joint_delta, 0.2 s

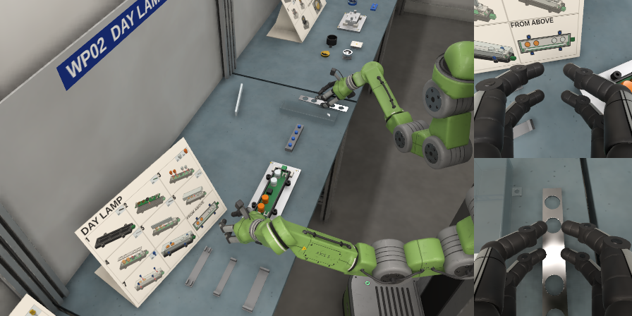R joints 71 -22 70 58 59 -90 68, 373 -633 27, 65 -26 -72, -37 -93 0, 15, tips 18 -13 147, 18 18 146, -18 17 147, -18 -17 147. L joints 0 8 48 62 62 -96 80, 686 61 117, 54 -54 -64, -71 -71 1, 21, tips 18 19 147, 18 -18 147, -18 -18 146, -18 18 147. Torso joints 664. Base. Camera 568 762 1172, 9 -67 -74, -100 -8 -5

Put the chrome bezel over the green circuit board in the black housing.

R500501499499499500500491t500506500i500496501m500495500r500506500 L500500500500500500500501t500500500i500500500m500499500r500501500 B500500500
